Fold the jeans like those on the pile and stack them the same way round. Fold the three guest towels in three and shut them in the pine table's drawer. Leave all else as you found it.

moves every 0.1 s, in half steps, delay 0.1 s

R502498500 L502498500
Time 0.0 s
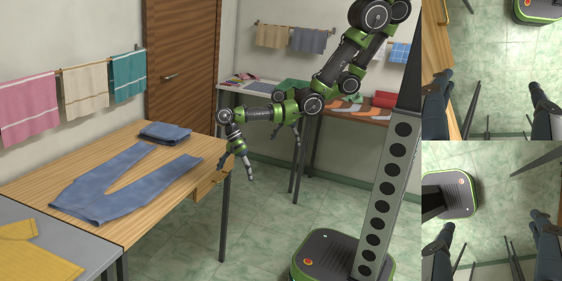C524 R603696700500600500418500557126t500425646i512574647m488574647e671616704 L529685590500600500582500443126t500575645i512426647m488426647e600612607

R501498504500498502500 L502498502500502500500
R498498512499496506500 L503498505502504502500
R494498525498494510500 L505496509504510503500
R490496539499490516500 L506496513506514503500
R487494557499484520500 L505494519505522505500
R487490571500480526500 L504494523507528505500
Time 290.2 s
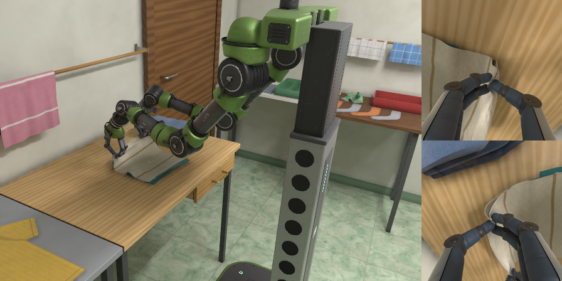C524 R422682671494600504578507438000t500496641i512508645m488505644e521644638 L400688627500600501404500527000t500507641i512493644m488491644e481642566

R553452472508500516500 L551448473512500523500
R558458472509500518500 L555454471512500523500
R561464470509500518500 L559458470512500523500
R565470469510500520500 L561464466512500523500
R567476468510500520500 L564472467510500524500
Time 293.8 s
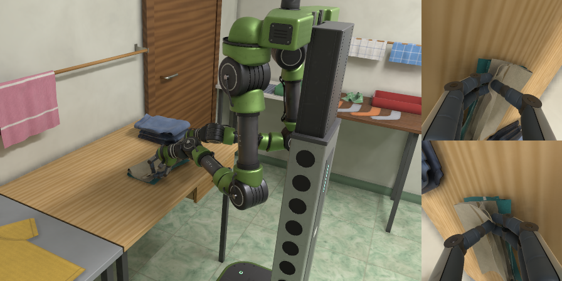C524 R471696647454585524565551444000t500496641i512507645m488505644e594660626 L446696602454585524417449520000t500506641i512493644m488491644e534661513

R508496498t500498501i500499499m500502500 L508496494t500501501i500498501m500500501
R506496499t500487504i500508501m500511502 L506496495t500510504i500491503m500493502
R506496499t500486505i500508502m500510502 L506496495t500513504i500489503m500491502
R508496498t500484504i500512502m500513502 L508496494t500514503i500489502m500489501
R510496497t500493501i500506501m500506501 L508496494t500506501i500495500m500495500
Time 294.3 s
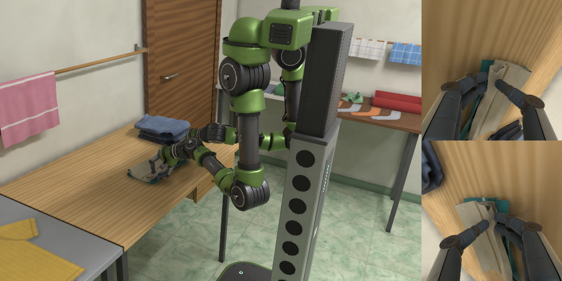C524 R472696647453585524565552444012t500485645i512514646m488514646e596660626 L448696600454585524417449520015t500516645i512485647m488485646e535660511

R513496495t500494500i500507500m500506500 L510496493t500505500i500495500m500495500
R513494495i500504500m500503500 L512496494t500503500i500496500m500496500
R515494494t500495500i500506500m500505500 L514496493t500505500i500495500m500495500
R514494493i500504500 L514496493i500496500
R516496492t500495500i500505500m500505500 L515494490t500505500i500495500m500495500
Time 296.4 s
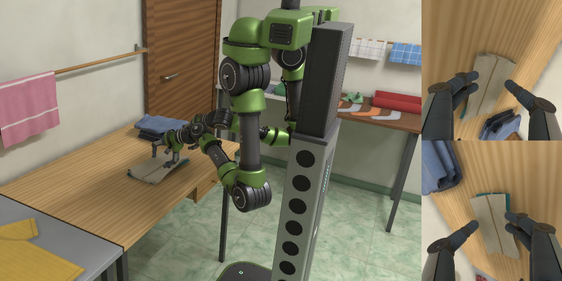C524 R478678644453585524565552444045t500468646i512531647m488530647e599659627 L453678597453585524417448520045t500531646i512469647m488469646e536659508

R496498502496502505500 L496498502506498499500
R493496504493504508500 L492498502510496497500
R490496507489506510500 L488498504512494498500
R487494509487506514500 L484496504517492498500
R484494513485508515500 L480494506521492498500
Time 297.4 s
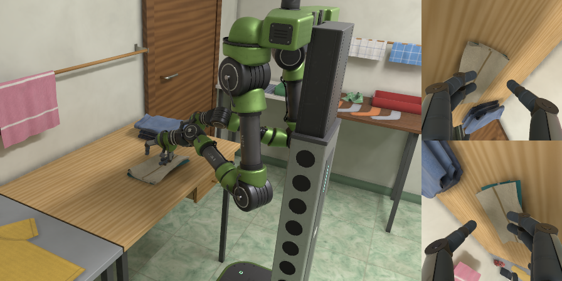C524 R471676648440579514549550429057t500462646i512536647m488536647e597660625 L446676600454579541414449499057t500538646i512464647m488464647e537660510

R464478526469514532500 L459482512545486495500
R465474527468514535500 L457480513546486494500
R465474527468514535500 L457476513546486494500
R465472527467514535500 L457474513548486493500
R464470526467512535500 L457474513548488493500
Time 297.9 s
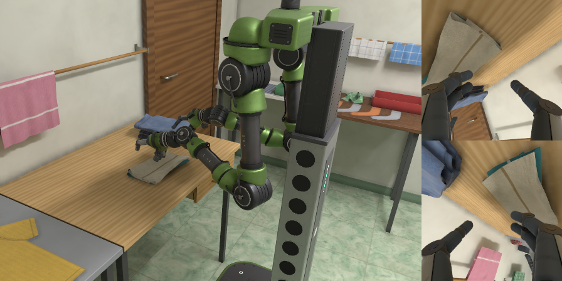C524 R464671653425566505532542415066t500458646i512541647m488541647e595660623 L437672604452566558413457476066t500542646i512459647m488459646e538660514

R464470526467512535500 L457474513548488493500
R466470525467512535500 L459472512546490494500
R466470525467510535500 L462472513546490494500
R466468525467510535500 L462470513548490493500
R467468524466508534500 L462470513548490493500
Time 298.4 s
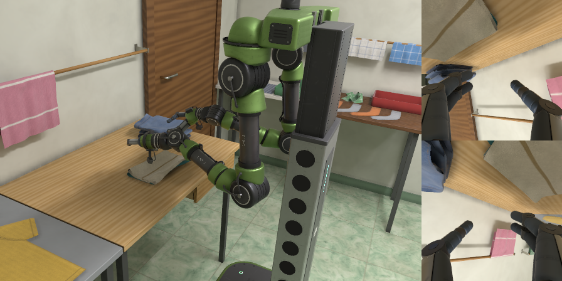C524 R456665658411546498516527405066t500458646i512541647m488541647e590661622 L428666607450546573413473458066t500542646i512459647m488459646e536661517

R469466523466508534500 L464470512548492493500
R468468521466508534500 L464470514548494493500
R470466520467508535500 L466468513547494491500
R471468517466506534500 L468468512547494491500
R471468517466506534500 L469470514547494491500
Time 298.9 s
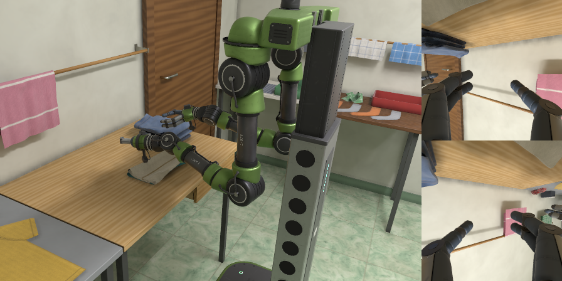C524 R449658663403523495507506400066t500458646i512541647m488541647e585662622 L421660610448523582415494448066t500542646i512459647m488459646e533662521

R470470516466504534500 L471472513547494491500
R472472515466504534500 L471472513549496490500
R472474515466504534500 L473474514549496490500
R472474512464504535500 L473474514549498490500
R474478511463502533500 L476476515546498489500
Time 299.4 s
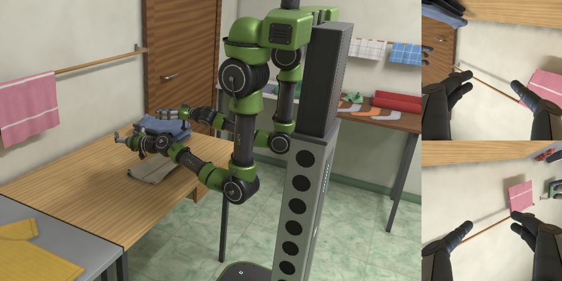C524 R442652666400499495505483402066t500458646i512541647m488541647e580662624 L415654613446499584417517447066t500542646i512459647m488459646e529662524

R473478509463502533500 L476478515546498489500
R473480509463502533500 L479478516548498488500
R474482507462500531500 L479482516548500488500
R474484507462500531500 L481482515547500487500
R476488506462500531500 L481484516547500487500
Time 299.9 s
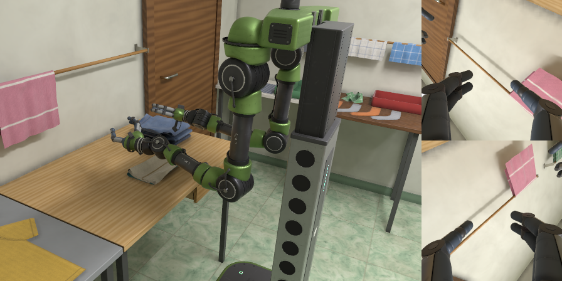C524 R437647668403476500510460409066t500458646i512541647m488541647e575662626 L410650616444476579420539455066t500542646i512459647m488459646e524662528

R476490506462500531500 L481488516547500487500
R475492504462498531500 L482490518547500487500
R477496503461498529500 L482494518546502485500
R477498503459498530500 L484496517548502484500
R477502503458498528500 L484500517548502484500
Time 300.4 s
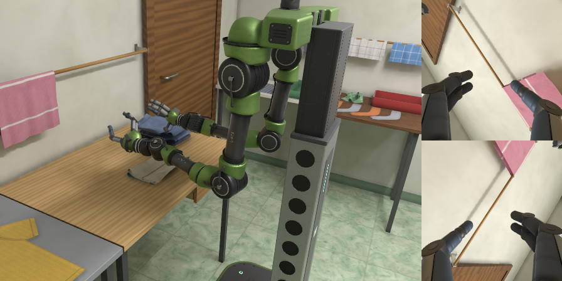C524 R432645669410457508521441422066t500458646i512541647m488541647e569662627 L405647620441457569424559472066t500542646i512459647m488459646e520662532

R476504501458498528500 L484502517548502484500
R476508501460498527500 L484504517545502483500
R476512501460498527500 L484508517545504483500
R476514501459498526500 L484510517544504481500
R476516501461496525500 L487512518543504482500
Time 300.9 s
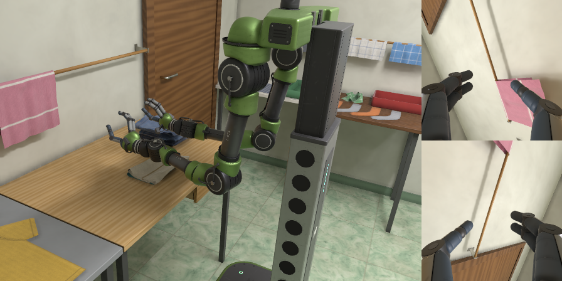C524 R427647670420444521535427441066t500458646i512541647m488541647e563661629 L402648623437444554432573494066t500542646i512459647m488459646e515661536

R478514500465496523500 L486512516538502482500
R480516501465498520500 L488512515535502484500
R482514500471498517500 L489512513531502486500
R487516500473498514500 L492512511528502488500
R489512501479498511500 L493512508523502488500
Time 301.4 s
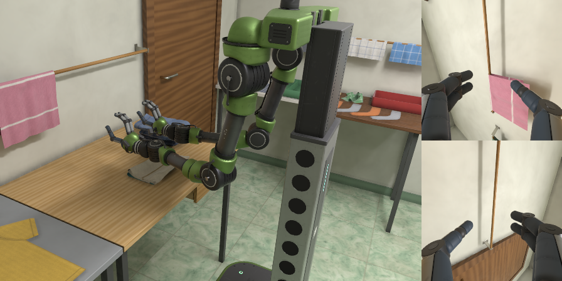C524 R422650671428440533547421460066t500458646i512541647m488541647e556660629 L399651626431440540440579515066t500542646i512459647m488459646e510660541

R491510500482498509500 L495508507518502491500
R494508501486498507500 L496508505514500493500
R496506500489500506500 L497504504511500494500
R497504499
R499500498496500502500
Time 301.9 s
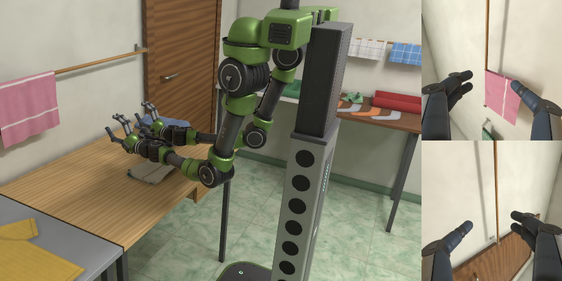C524 R420652672431440539552420469066t500458646i512541647m488541647e553659629 L397653627428440533445580524066t500542646i512459647m488459646e508659544

hold
R502498499
L502498499
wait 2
B501506500
B503515500
B506527501
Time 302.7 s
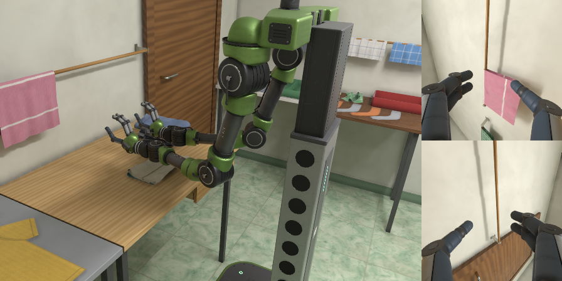C524 R420652671431440540553420470066t500458646i512541647m488541647e552659629 L397652627427440533445580525066t500542646i512459647m488459646e508659543

B509537501
B511546501
B512553501
B513559501
B514563501
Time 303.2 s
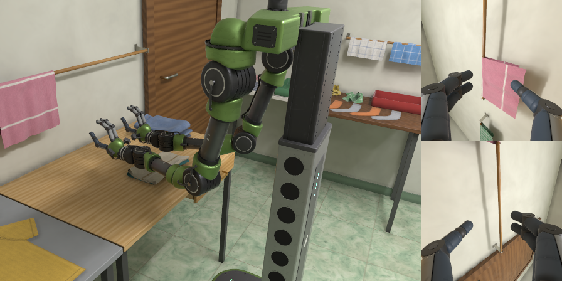C524 R405652654431440540553420470066t500458646i512541647m488541647e538659612 L382653609427440533445580525066t500542646i512459647m488459646e494659527

B514564502
B514564502
B514562502
B513558501
B512551501
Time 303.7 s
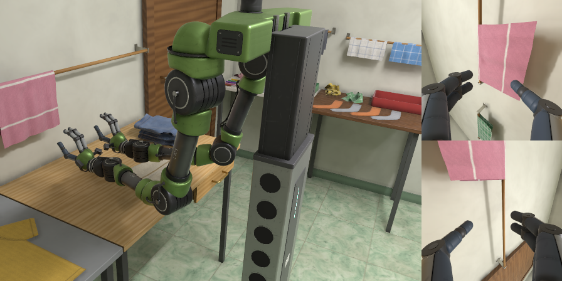C524 R382652626431440539553420471066t500458646i512541647m488541647e515659585 L359653581427440532445580525066t500542646i512459647m488459646e471659499

B510544501
B508535501
B506525501
B504514500
hold
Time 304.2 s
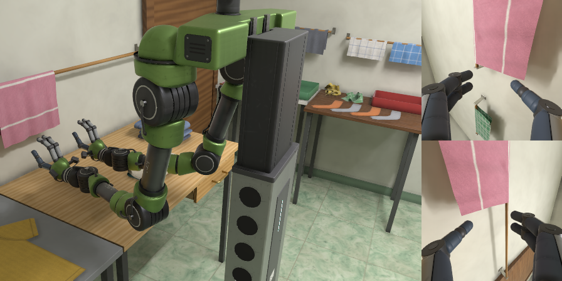C524 R367652607430440539553420471066t500458646i512541647m488541647e500659567 L344653563427440532445580524066t500542646i512459647m488459646e457659481

hold
hold
hold
hold
hold
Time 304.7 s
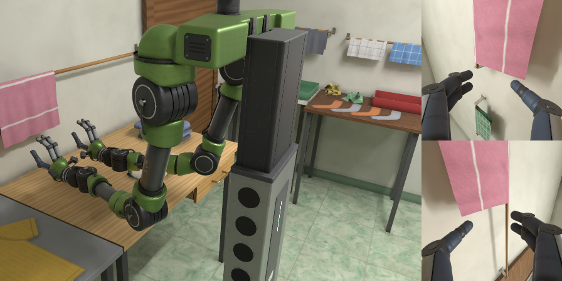C524 R367652608431440539553420471066t500458646i512541647m488541647e499659567 L344652563427440532445580524066t500542646i512459647m488459646e456659481

hold
hold
hold
R499498503 L497500504
R493500504 L492502506
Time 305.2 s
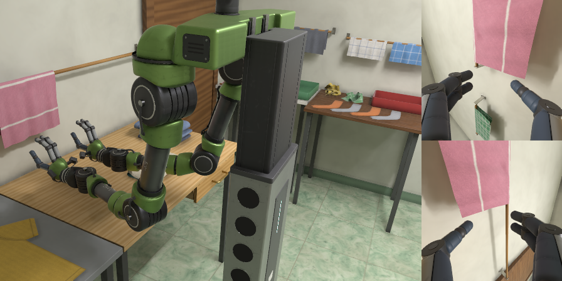C524 R366652607431440539553420471066t500458646i512541647m488541647e499659567 L344653562427440532445580524066t500542646i512459647m488459646e456659481

R484500508 L482506513
R478502514500502500500 L476510519
R475502517 L471510522500502500500
R471502519 L469508522
R471504517500502500500 L469508522
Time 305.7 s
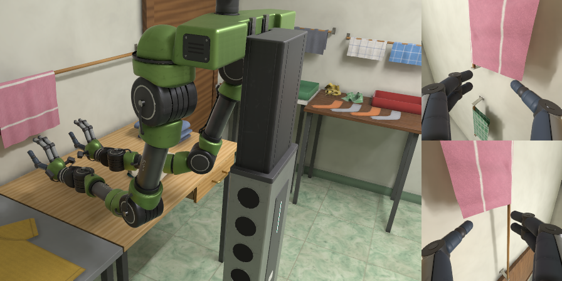C524 R363653609431440539553420470066t500458646i512541647m488541647e495658567 L340654565427440532445580524066t500542646i512459647m488459646e452658484

R469502518 L468506521
R467502519 L466506522
R465502520 L465504520
R463502519 L463502519
R463502519 L463500519
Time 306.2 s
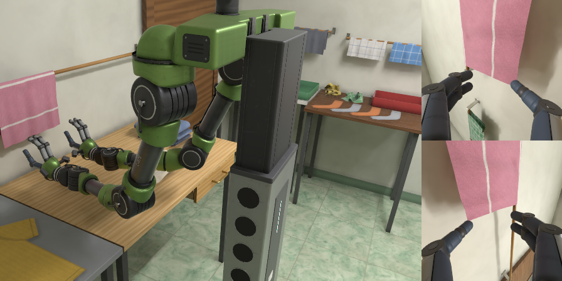C524 R356654613431439540553420470066t500458646i512541647m488541647e487655569 L333656570427440533445580525066t500542646i512459647m488459646e445655490

R463500519 L464500518
R464498518 L464498518
R464498518 L464498518
R464496518 L463498519
R463496519 L463496519
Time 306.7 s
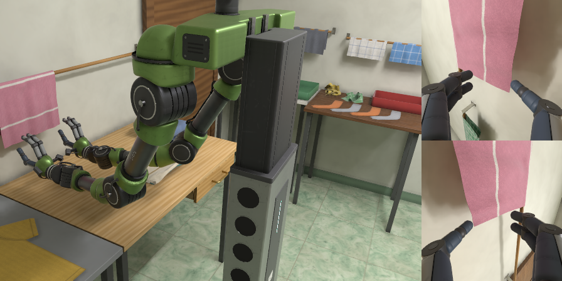C524 R349654617431439540553420470066t500458646i512541647m488541647e478651572 L326656574427440533445580525066t500542646i512459647m488459646e438650496

R464494518 L464494518
R466488517 L466488517
R471480514 L471480514
R479470511 L480470510
R489464505 L489462505
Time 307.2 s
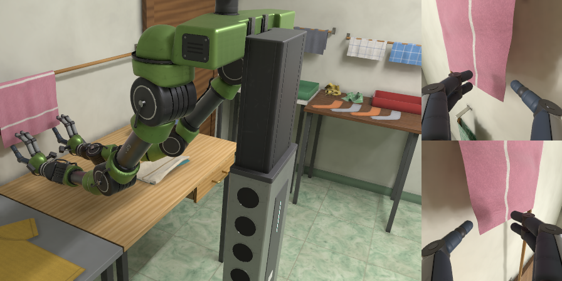C524 R341653621431439540553420470066t500458646i512541647m488541647e469645575 L318655578427440533445580525066t500542646i512459647m488459646e430643502

R500458500 L500456500
R509458495 L509458495
R520464490 L520464490
R526470485 L528472488
R529480486 L529480486501500502500
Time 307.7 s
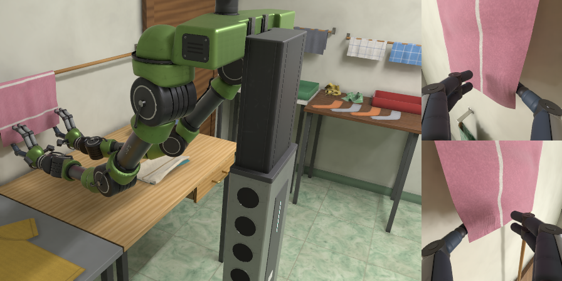C524 R340646621431440540552420470066t500458646i512541647m488541647e471646575 L317648578427440533445580525066t500542646i512459647m488459646e431645500

R523486488 L525486487
R516492492
hold
hold
hold
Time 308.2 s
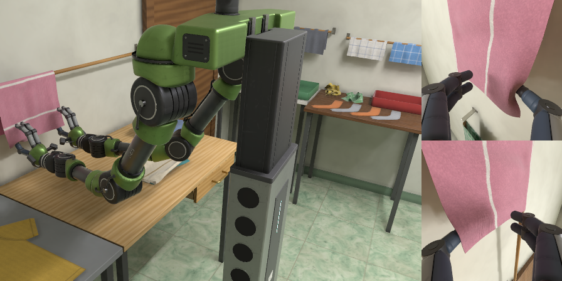C524 R344644619431440540552420470066t500458646i512541647m488541647e475649573 L321646576428439533445580525066t500542646i512459647m488459646e435648497

hold
hold
hold
L504496498
hold
hold
L504496498
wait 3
Rt500503500i500498500m500498500 L501498497t500497500i500502500m500502500
R502500499t500511498i500492499m500492499 L501500497t500489498i500508499m500508499
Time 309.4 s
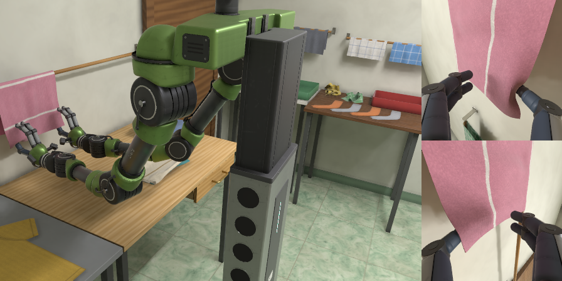C524 R344644619431440540552420470066t500458646i512541647m488541647e476649573 L321645576428439533445579525066t500542646i512459647m488459646e436648497

R502502499t500505500i500495500m500495500 L501502497t500495500i500505500m500505500
R502504499t500505500i500495500m500495500 L502502499t500495500i500505500m500505500
Rt500503500 L502502499
R503502501t500511498i500492499m500492499 L502502499t500490498i500507499m500507499
R503502501t500503500i500495500m500495500 L502502499t500496500i500505500m500505500
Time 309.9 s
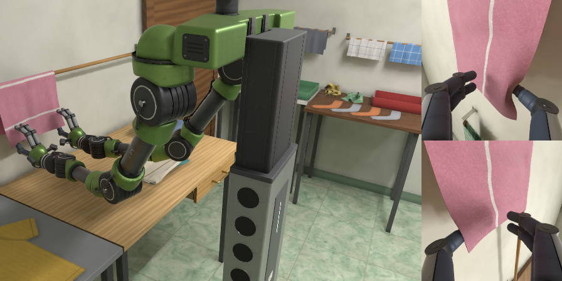C524 R344645619431440540552420470050t500467645i512534646m488534646e475649573 L321646576428439533445579525051t500534645i512466647m488466646e435648497

R502502499t500507499i500494499m500494499 L502502499i500503500m500502500
R502502499t500500502i500498501m500498501 L502502499t500490498i500509499m500508499
R502502499t500504500i500497500m500497500 L502502499t500496501i500504501m500504501
R502502499t500512497i500490498m500490498 L502502499t500497501i500504501m500504501
R502502499t500504500i500495500m500495500 L502502499t500498502i500504501m500503501
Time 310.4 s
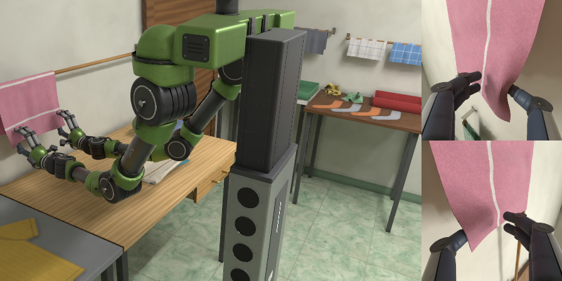C524 R344646619431440540552420470036t500474645i512527646m488527646e475649573 L321647576428439533445579525033t500524645i512474646m488474646e435648497

R502504499t500501501i500497501m500497501 L502502499m500505500
Rt500500501i500500501m500500501 L502502499t500493498i500506498m500506499
R502502499t500511497i500491498m500491498 L502502499t500484494i500513496m500513497
R500502500t500504500i500495500m500495500 L502502499t500495500i500505500m500505500
R500502500t500502501 L502502499i500502501m500503501
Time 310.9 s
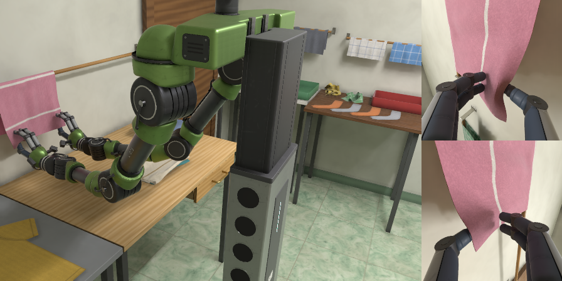C524 R344647619431440540552420470018t500484643i512519646m488519645e475649573 L321648576428439533445579525013t500514643i512484645m488483645e435648498

R502502499t500500502i500498501m500498501 L502502499t500499500i500501500m500502500
R502502499t500502501i500496500m500496500 L502502499t500485494i500512496m500513496
R502502499t500504500i500496500m500496500 L502504499t500475487i500520492m500520492
R502502499t500504500i500496500m500496500 Li500518492m500518492
R502502499i500496500m500496500 L502502499t500484491i500514494m500515493
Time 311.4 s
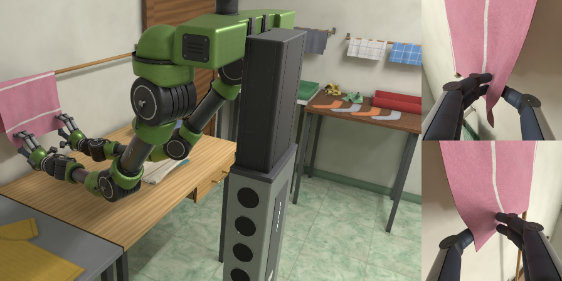C524 R343648620431440540552420470011t500486645i512514646m488514646e474648574 L321649576428439533445579525000t500504640i512493643m488492643e434647498

Rt500504499i500497499m500497499 L502500499t500485492m500514494
Rt500512495i500491497m500491497
Rt500502499i500498499m500498499 Li500514494
Rt500508496i500493497m500493497 Lt500484491m500515493
Rt500516491i500487494m500487494
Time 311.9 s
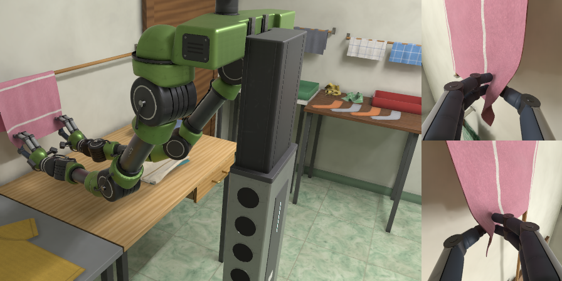C524 R343648620431440540552420470000t500493643i512508645m488508645e474648574 L320650576428439533445579525000t500504640i512493643m488493644e434647498

Rt500521488i500483492m500483492
hold
hold
hold
hold
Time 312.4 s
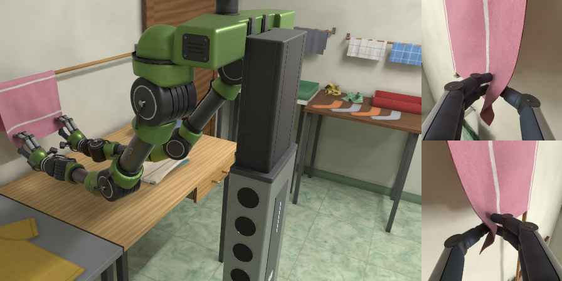C524 R343648620431440540552420470000t500496642i512506644m488506644e474648574 L320650576428439533445579525000t500504640i512493643m488493644e434647498

hold
hold
hold
hold
R510490497 L508488494
R517482494 L515478490499500498500
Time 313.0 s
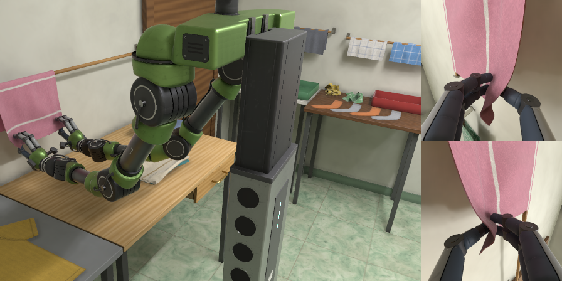C524 R343648620431440540552420470000t500496642i512506644m488506644e474648574 L320650576428439533445579525000t500504640i512493643m488493644e434647498

R527468491501500497500 L527462482
R536458486 L536450477498500496500
R541450484498500496500 L542442477
R544446480 L544438476498502496500
R545442477 L544438476
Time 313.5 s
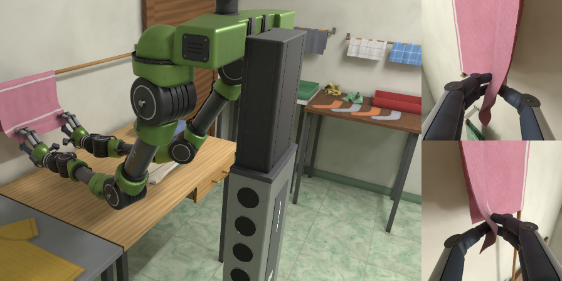C524 R348643618430441540551420470000t500496642i512506644m488506644e480652572 L325643573426441533446581524000t500504640i512493643m488493644e440652493

R545442477499500498500 L544438476498502496500
R545440477498500496500 L545440477
R543442478 L544442480
R537450479 L538450483499500498500
R529460483499500498500 L530460485
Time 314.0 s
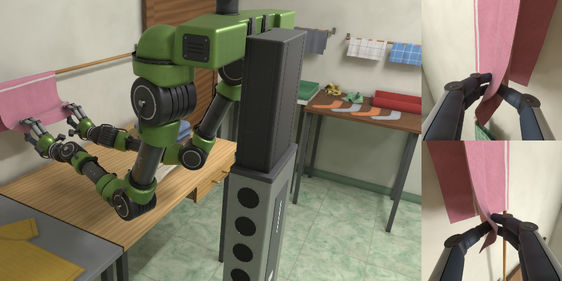C524 R356632614429443541549418471000t500496642i512506644m488506644e489656569 L333632569425443534448582524000t500504640i512493643m488493644e448656487

R520476490 L520476490
R511486495
L505494497500500500500
hold
hold
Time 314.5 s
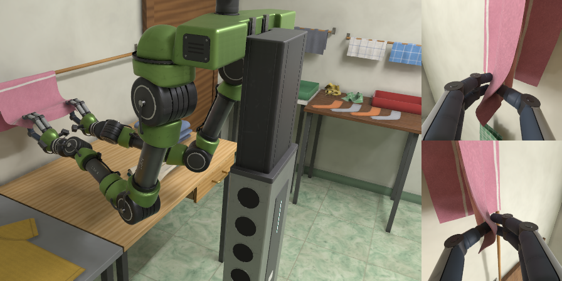C524 R360627612429444542549417472000t500496642i512506644m488506644e493657568 L337627567425444535449583523000t500504640i512493643m488493644e450657485

hold
hold
hold
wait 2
R510488497 L508488494
R519476493 L517478489
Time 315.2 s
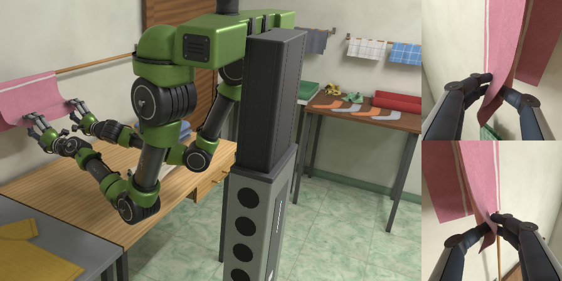C524 R360627612429444542549417472000t500496642i512506644m488506644e493657568 L337627567425444535449583523000t500504640i512493643m488493644e450657485

R535458485 L531460482
R549444477 L546444475
R560432472 L556430469
R565424469 L563424466
R567420468 L564420463
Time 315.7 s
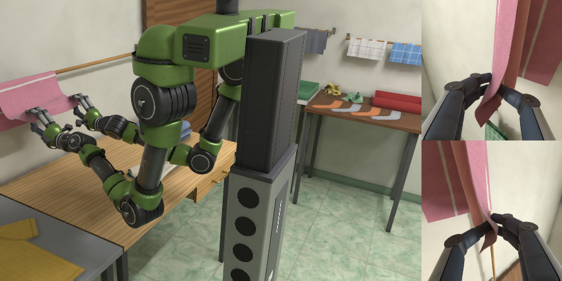C524 R366619609429444542549417472000t500496642i512506644m488506644e497659567 L343619564425444535449583523000t500504640i512493643m488493644e454659482

R569420468 L566420462
R571422467 L568420461501498502500
R571422467 L570422460
R572422466 L570424462
R574424465501500502500 L572424461
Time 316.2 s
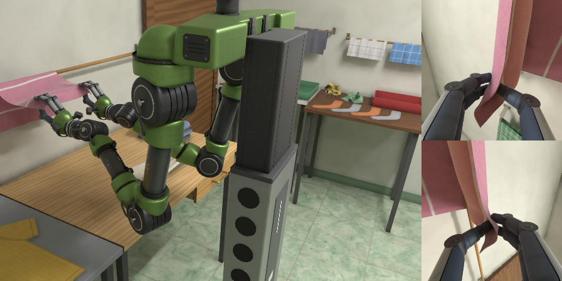C524 R379604602428444542548417472000t500496642i512506644m488506644e504660565 L356604557425444534449583523000t500504640i512493643m488493644e460660478

R574426465 L572424461
R573426463 L572426461
R571430464 L570430462
R568434466 L567434464
R556446474 L554446470
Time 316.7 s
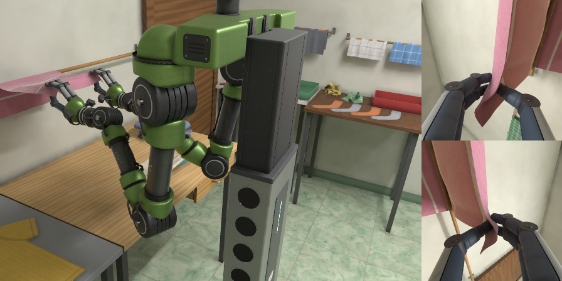C524 R393589595428444541549417472000t500496642i512506644m488506644e508661564 L370590550425444534449583523000t500504640i512493643m488493644e464661475

R544460480 L540460477
R526476489 L524476486
hold
R506494499
hold
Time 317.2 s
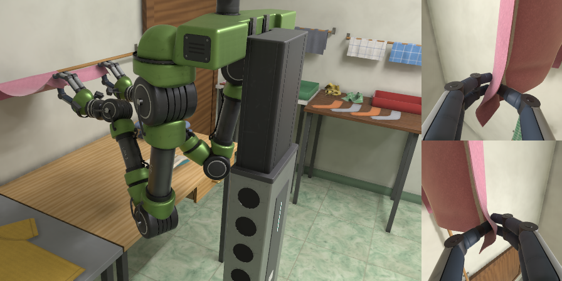C524 R401582591428444541549417472000t500496642i512506644m488506644e509661563 L378582546425444534449583523000t500504640i512493643m488493644e465661475

hold
hold
hold
L501498497
hold
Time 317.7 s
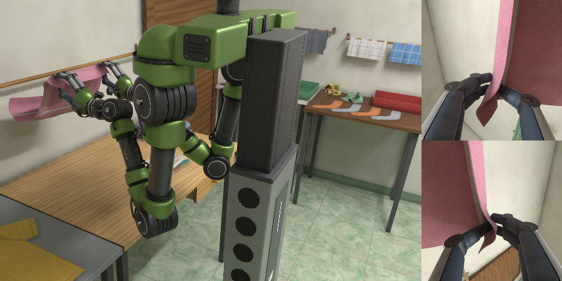C524 R401582591429443541549418472000t500496642i512506644m488506644e509661563 L378582546425443534448582523000t500504640i512493643m488493644e465661475

B498495500
B495485500
B491474500
B488465500
B485456500
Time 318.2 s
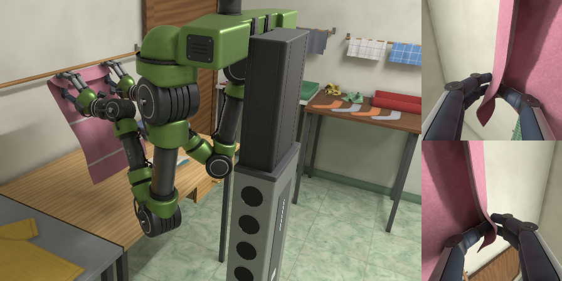C524 R405582594428443541549418471000t500496642i512506644m488506644e514661567 L381582548425444534449583523000t500504640i512493643m488493644e469661479

B483449499
B481443499
B480440500
B479438500
B479437500
